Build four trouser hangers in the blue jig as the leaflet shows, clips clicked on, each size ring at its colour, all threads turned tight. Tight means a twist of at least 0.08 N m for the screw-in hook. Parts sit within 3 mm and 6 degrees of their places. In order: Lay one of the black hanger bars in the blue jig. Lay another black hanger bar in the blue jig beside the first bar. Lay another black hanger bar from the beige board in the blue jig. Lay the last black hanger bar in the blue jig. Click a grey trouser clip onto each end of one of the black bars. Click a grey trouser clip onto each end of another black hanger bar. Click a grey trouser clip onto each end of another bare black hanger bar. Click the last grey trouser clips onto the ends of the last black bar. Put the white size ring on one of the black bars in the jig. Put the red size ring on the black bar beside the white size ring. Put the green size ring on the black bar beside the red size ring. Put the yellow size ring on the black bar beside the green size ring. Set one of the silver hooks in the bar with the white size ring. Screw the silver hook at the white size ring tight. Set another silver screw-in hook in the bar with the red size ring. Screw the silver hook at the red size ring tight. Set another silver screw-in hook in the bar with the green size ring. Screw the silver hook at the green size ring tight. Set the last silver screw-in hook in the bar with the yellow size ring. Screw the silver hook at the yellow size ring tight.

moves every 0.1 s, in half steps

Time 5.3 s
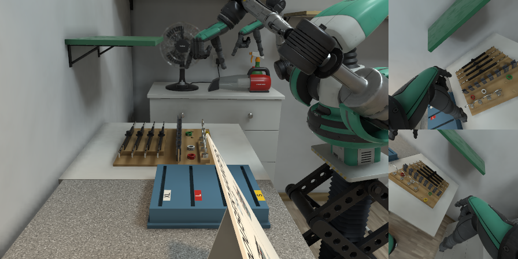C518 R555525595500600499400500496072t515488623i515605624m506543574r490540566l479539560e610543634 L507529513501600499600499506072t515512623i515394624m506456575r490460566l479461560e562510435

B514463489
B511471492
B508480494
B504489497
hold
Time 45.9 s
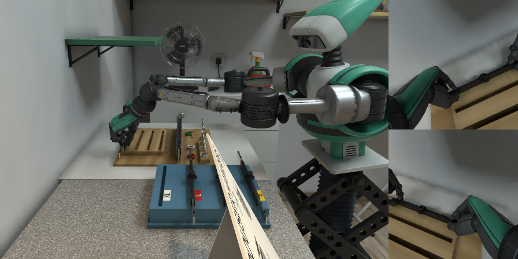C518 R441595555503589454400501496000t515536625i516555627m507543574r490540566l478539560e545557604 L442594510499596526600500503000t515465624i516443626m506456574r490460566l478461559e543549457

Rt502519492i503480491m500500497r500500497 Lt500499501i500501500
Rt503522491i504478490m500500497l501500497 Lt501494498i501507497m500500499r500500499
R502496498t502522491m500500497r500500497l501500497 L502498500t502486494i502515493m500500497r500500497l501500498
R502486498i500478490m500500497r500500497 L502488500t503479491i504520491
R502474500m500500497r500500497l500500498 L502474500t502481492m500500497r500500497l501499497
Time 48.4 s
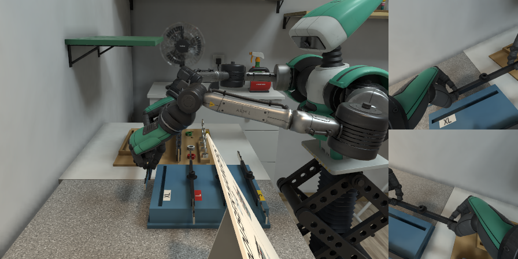C518 R474580475502590456400501497000t515537624i516554626m507544563r490542556l478541551e539546573 L473581430501595530600499503000t515463623i516446625m507455563r490457556l478458551e580547400

R538508405500500500500 L538510405
R534510413 L535512411
R526508438 L526508438500502498500
R514504468 L514504468
R506500491500500500500 L504500489
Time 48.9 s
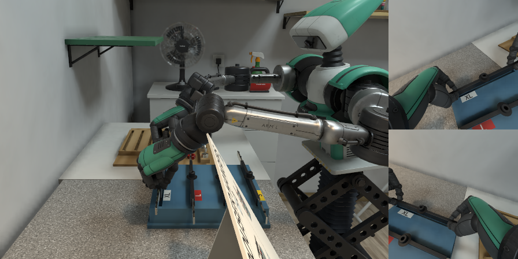C518 R481582456502590456400501497000t515537624i516554626m507544563r490542556l478541551e541546557 L480584411501595531600498502000t515463623i516446625m507455563r490457556l478458551e588548396

R502498498 L500500498500500500500
hold
L502500498
hold
hold
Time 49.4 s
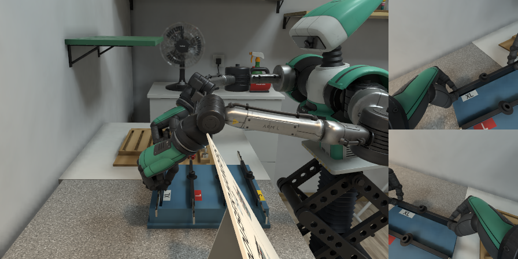C518 R481582456502590456400501497000t515537624i516554626m507544563r490542556l478541551e541546556 L481584410501595531600498502000t515463623i516446625m507455563r490457556l478458551e589548396

R500500502
hold
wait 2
R502502502501500516500e497492516 L504502503499498516500
R503506505500498533500 L506506503500498533500
R508512503500496533500 L509512504500498535500
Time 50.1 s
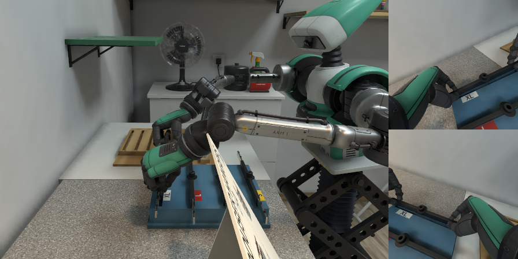C518 R481583456493590457401490496000t515537624i516554626m507544563r490542556l478541551e540545559 L480585411491595530600508503000t515463623i516446625m507455563r490457556l478458551e594548395

R506514503500498524500 L508514503500498524500
R502516502 L504516501502500513500
R498516500499500504500 L500514498501500506500
R498518500496498501500 L500516500496500501500
R500522502494500501500 L500518502492500499500
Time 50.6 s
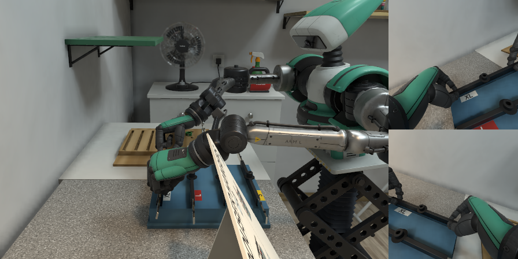C518 R482586457483587454403478495000t516537624i517554626m507544563r490542556l478541551e540548562 L481587411478593529598521503000t515463623i516446625m507455563r490457556l478458551e600549393

R498522502496500499500 L498518502
R496522499
hold
hold
R494502497505500497500 L496504499503500496500
R494484497507500497500 L494490497505500497500
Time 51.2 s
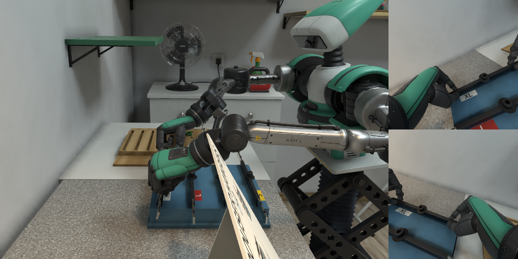C518 R482586457482587453403478496000t516537624i517554626m507544563r490542556l478541551e540549563 L482587411479594528598521503000t515463623i516446625m507455563r490457556l478458551e600549393

R494476497507500497500e502476490 L494484497
R500474498 L498480500
R504482501502500500500 L504484501502500500500
R504490501 L504492501
hold
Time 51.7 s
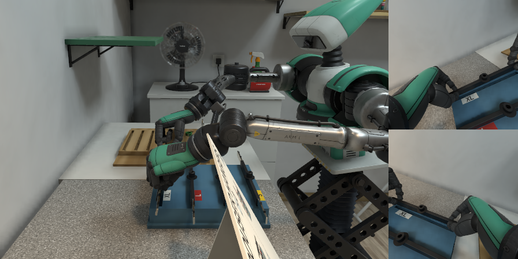C518 R481582456483588456402479495000t515537624i517554626m507544563r490542556l478541551e540545561 L481584411479593530598520504000t515463623i516446625m507455563r490457556l478458551e599549393

hold
hold
hold
hold
hold
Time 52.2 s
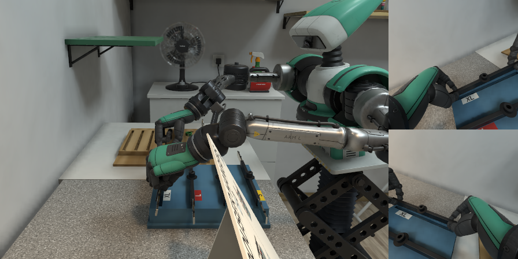C518 R481582456483588456402479495000t515537624i517554626m507544563r490542556l478541551e540545561 L481584411480593530598520504000t515463623i516446625m507455563r490457556l478458551e599548393

R498502502501502484500 L498502502501502484500
R498508502501502470500 L496508501501502470500
R498512502501500472500 L496512501501502472500
R498514502501500484500 L498516502501500482500
R500512498501500492500 L500514498
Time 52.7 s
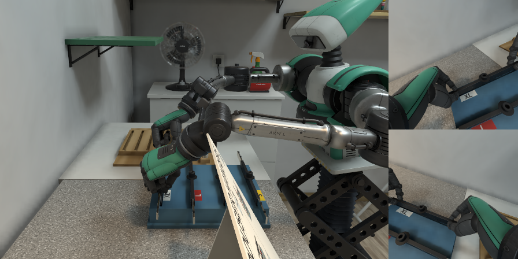C518 R481585456498590457400496496000t515537624i516554626m507544563r490542556l478541551e541546558 L481587411496595532600503503000t515463623i516446625m507455563r490457556l478458551e592549395

R502512498500500498500 L502512498498500498500
R502518500496500499500 L502512500496500499500
R501522504494500501500 L501510504494500501500
R499514504 L499506504
R502506502
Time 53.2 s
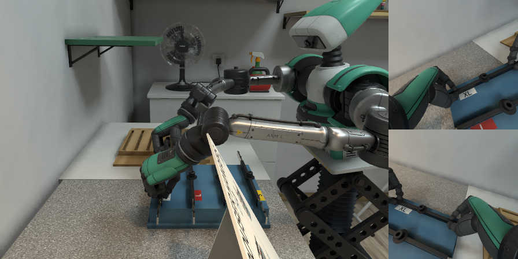C518 R481589457499589455400497496000t515537624i516554626m507544563r490542556l478541551e541549559 L481590411497596529600502503000t515463623i516446625m507455563r490457556l478458551e592549395

hold
hold
R500498500498500500500t503516494i503483493r500501500 L500498500498500500500t501486495i502514494
Rt501505498i501494498 L500498498t501495499i501505499
R500496500t500499500i499500500r500499500 Lt500501500i500499500
